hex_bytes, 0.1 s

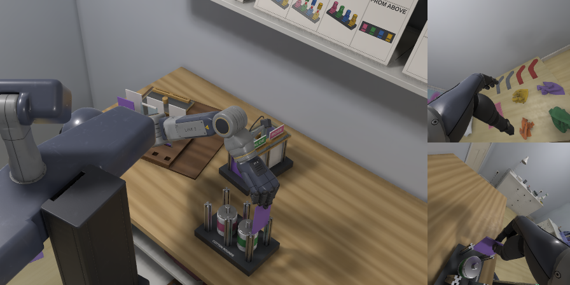R 141 1071 974, 3 100 -8, 66 -8 -75, 0, tips 15 38 124, 17 51 126, 6 45 63, -10 43 56, -21 40 52. L -763 955 1070, 0 100 0, 85 0 -53, 96, tips 15 12 123, 21 -106 124, 4 -106 125, -13 -107 122, -28 -104 102. Base. Camera 1292, 1 66 75, 100 -1 0

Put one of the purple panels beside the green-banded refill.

7ED7F588B80E836804FEC800800800800800800800800800800800800800800800800800800800800800000800800800800800800800800800800800800800800800800800800
